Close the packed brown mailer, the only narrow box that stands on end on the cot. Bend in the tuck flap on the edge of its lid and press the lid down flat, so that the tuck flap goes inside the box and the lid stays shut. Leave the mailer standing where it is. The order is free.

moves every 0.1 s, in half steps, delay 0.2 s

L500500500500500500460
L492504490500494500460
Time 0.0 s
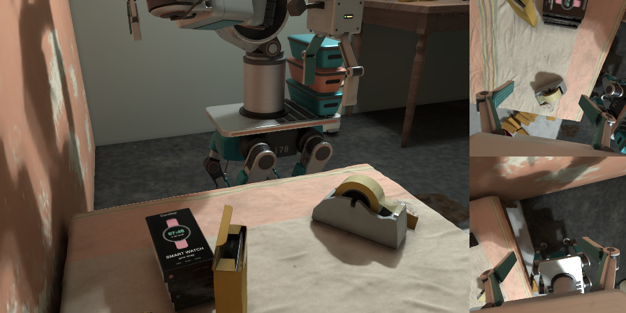C525 R418546582500600500470500595144e390484661 L545554440500600500470500595144e467507467

L479510476499486498460
L460520455499476498460
L445528435497466497460
L434534422497458497460
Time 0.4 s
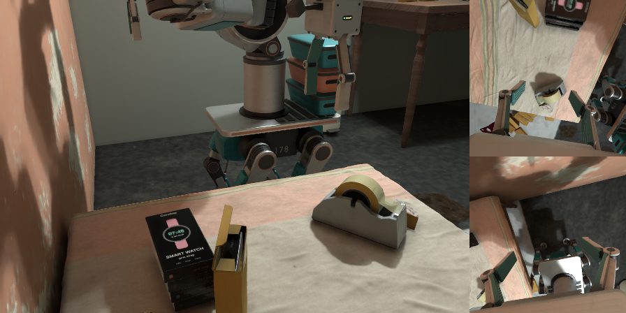C525 R418546582500600500470500595144e390484661 L542556437500600499464501593090e466510467

L427538416497454497460
L425538414497454497471
L425538414497454497500e495572508
L425538414495454498500e498558507
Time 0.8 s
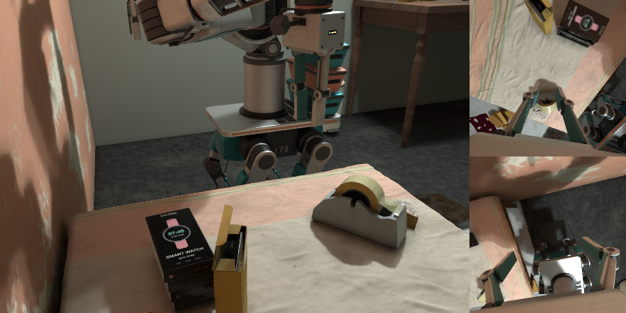C525 R418546582500600500470500595144e390484661 L531561424503600499443503582021e463524468

L425538414495452498500e499546504
L425538414495452498500e503538503
L425538414495452498500e512538498
L425538414495452498500e517532494
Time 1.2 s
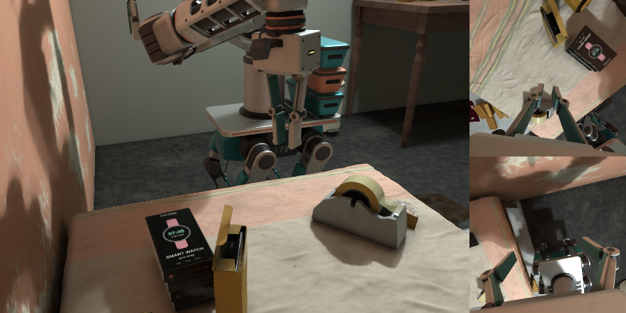C525 R418546582500600500470500595144e390484661 L519567410506600498424505564021e462533469

L427536414495452498500e528534488
L426538412495454498500e533526484
L423536411495454498500e543522478
L427534414495454498500e552518473
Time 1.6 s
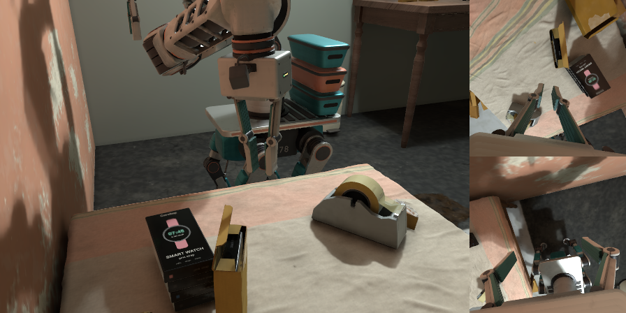C525 R418546582500600500470500595144e390484661 L507573396508600499410508542021e466538468

L430532419495456498500
L441530430495462498500
L452526443496470499500
L469516462494478502500
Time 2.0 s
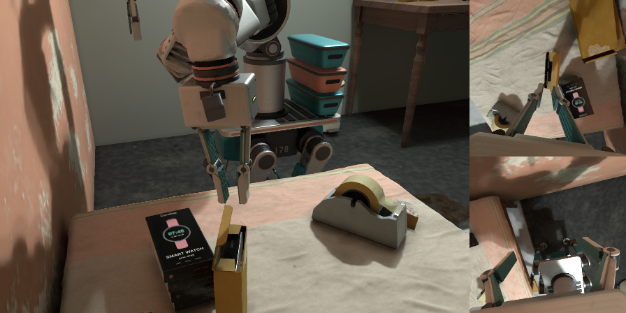C525 R418546582500600500470500595144e390484661 L495579383511599500402511519021e476540462

L484508478
hold
hold
hold
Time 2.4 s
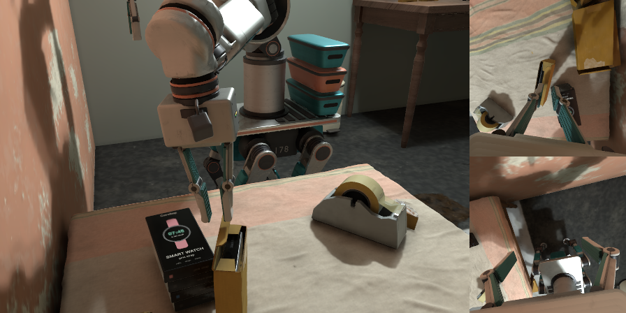C525 R418546582500600500470500595144e390484661 L491581379511599500401511509021e480538460

hold
L503506503500502500500
L505512509
L505518509
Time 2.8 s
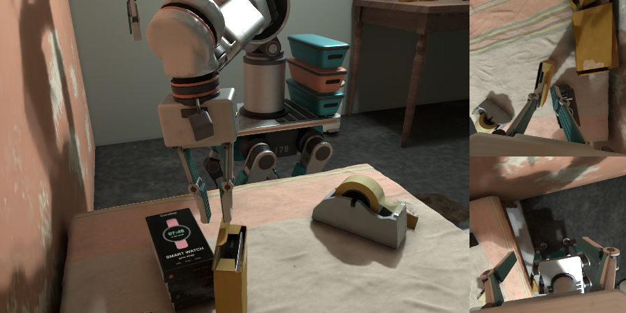C525 R418546582500600500470500595144e390484661 L491581378510599499401510509021e480539460

L505520507500502500500
L503518503
L503516501
L508514499
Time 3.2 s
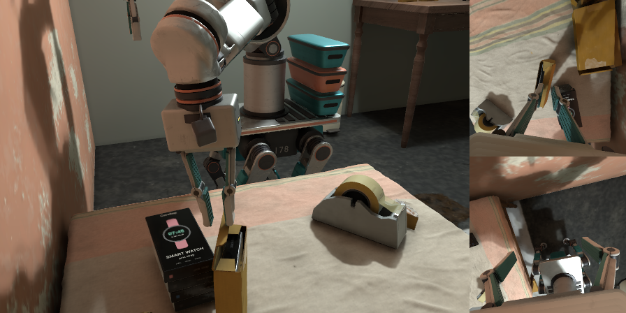C525 R418546582500600500470500595144e390484661 L492584380510600499401510510021e479542461

L512514498
L518514498
L518514498
L518516498
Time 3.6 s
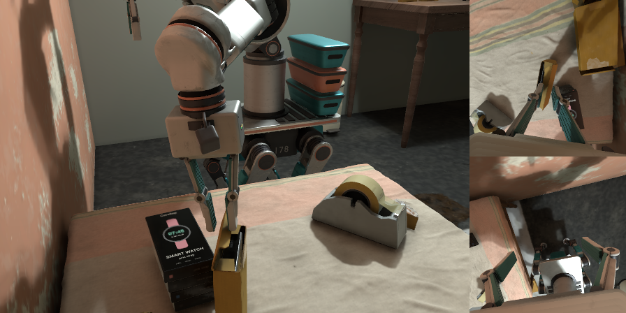C525 R418546582500600500470500595144e390484661 L494586379510599499401510510021e480543461

L516518498
L515520499
L510520499
L506514500
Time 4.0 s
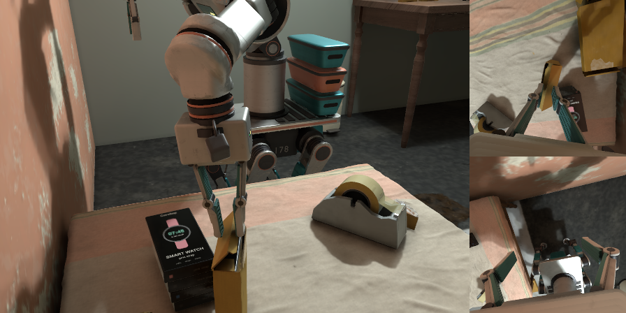C525 R418546582500600500470500595144e390484661 L497589379510599499401510510021e481545461

hold
hold
hold
L500502500500500500492
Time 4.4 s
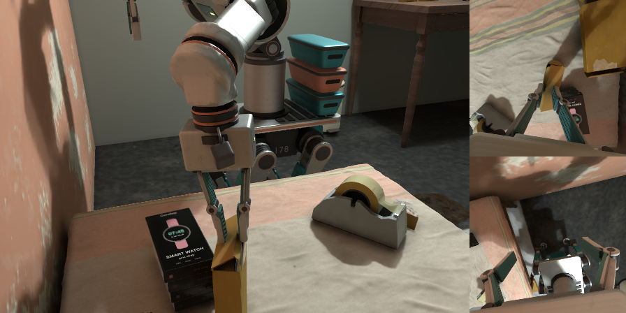C525 R418546582500600500470500595144e390484661 L497591379510599499401510510021e482546461

hold
hold
hold
hold
L504504499501500510500
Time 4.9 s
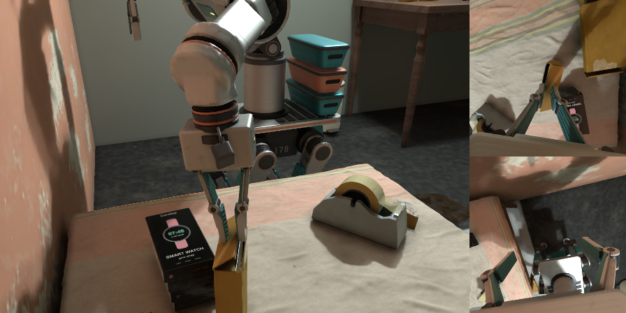C525 R418546582500600500470500595144e390484661 L497591379510600499401510510015e482546461

L508506499504500522500
L512508498503500531500
L512512498504500535500
L510514499503500526500
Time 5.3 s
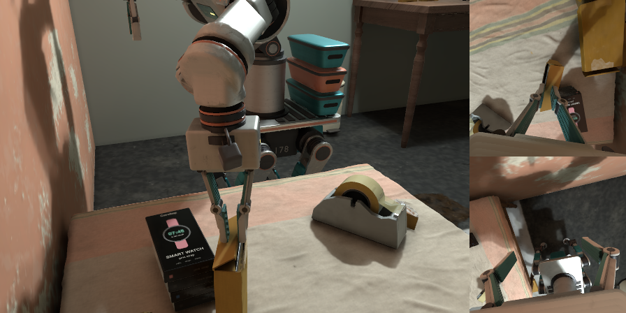C525 R418546582500600500470500595144e390484661 L498591379501600500401501510015e484545460

L510514499502500516500
L506516500
L504518501499500498500
L504518499499500490500
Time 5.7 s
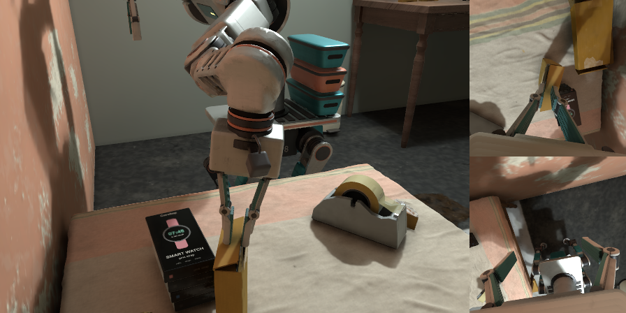C525 R418546582500600500470500595144e390484661 L500593379488599501401488510016e488544458

L500516500499500485500
hold
L498508501499500492500
L500502500
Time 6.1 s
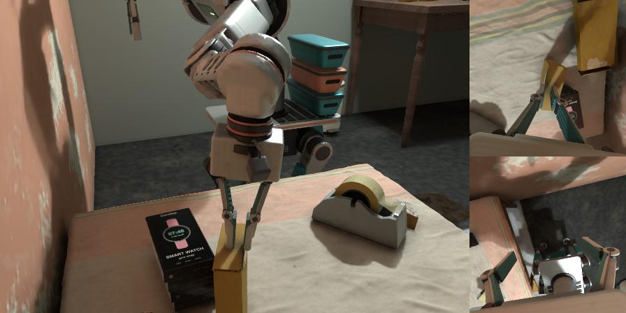C525 R418546582500600500470500595144e390484661 L500594379493600501401493510014e487545459

L500496500
L502484499
L502476499
L504476499
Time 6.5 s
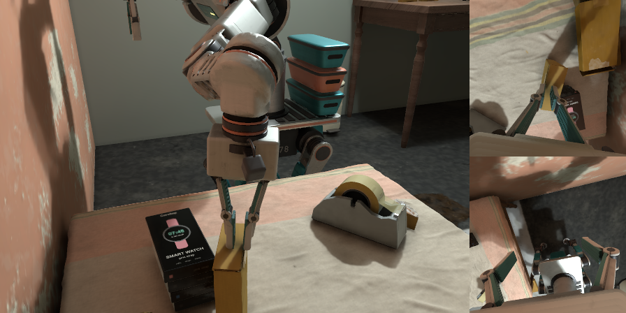C525 R418546582500600500470500595144e390484661 L500594379494600501401494510013e486545459

hold
hold
hold
L501474502500500500540
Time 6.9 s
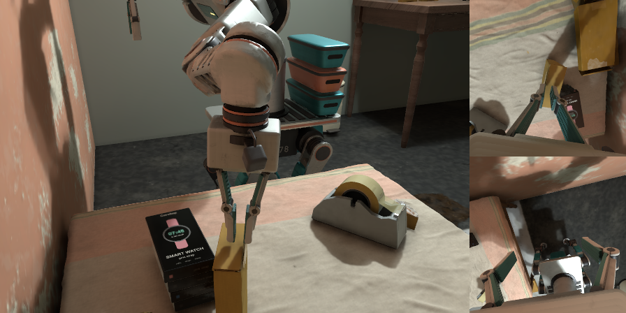C525 R418546582500600500470500595144e390484661 L500591379495600500401495510013e486544459

L500448506500500500540
L501416515500500500540
L503400526500500500540e453434506
L505400543500500500540e431416514
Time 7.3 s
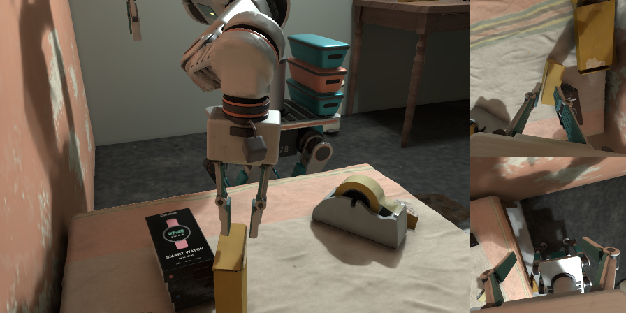C525 R418546582500600500470500595144e390484661 L501585379495600500401495510054e485541459

L507410555500500500540e423414521
L508432557502500499540e432432524
R500500500 L507452550502500499536
L504474535
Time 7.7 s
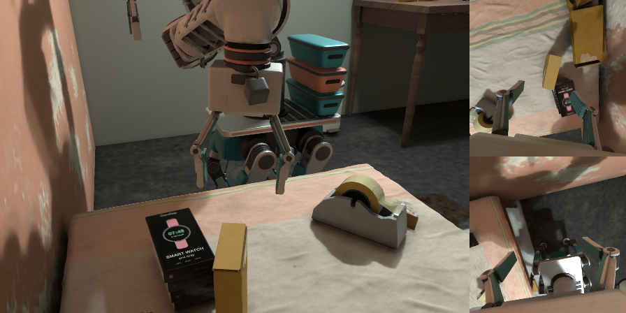C525 R418545582500600500470500595144e390484661 L502569387494600499401494510122e474529462

hold
hold
hold
L500500500502500499500
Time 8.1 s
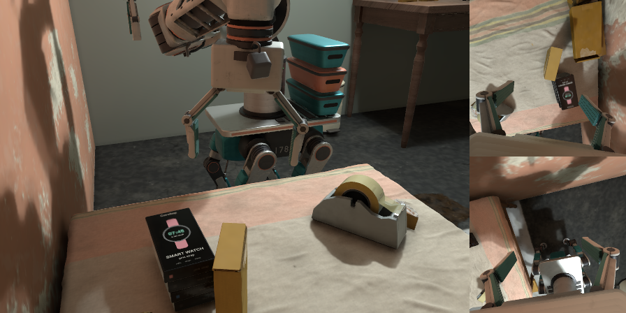C525 R418545582500600500470500595144e390484661 L502566391494600500401494510144e470525463

hold
hold
hold
hold
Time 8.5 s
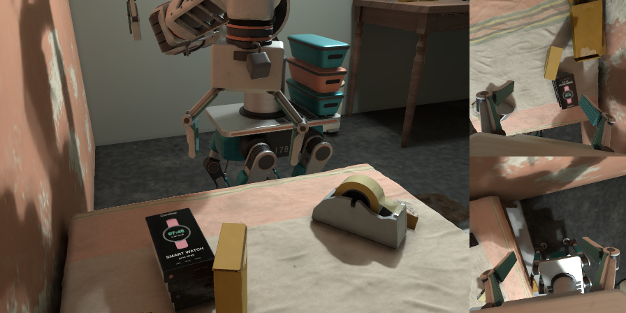C525 R418545582500600500470500595144e390484661 L502566391494600500401494510144e470525463

hold
hold
hold
hold
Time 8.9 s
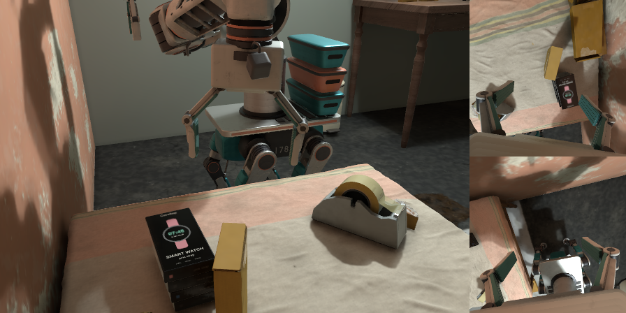C525 R418545582500600500470500595144e390484661 L502566391494600500401494510144e470525463

hold
hold
hold
hold
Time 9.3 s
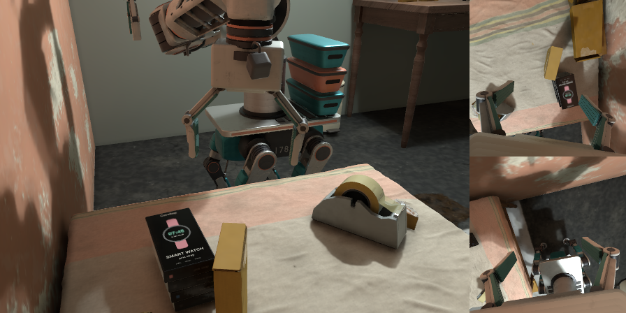C525 R418545582500600500470500595144e390484661 L502566391495600500401494510144e470525463

done
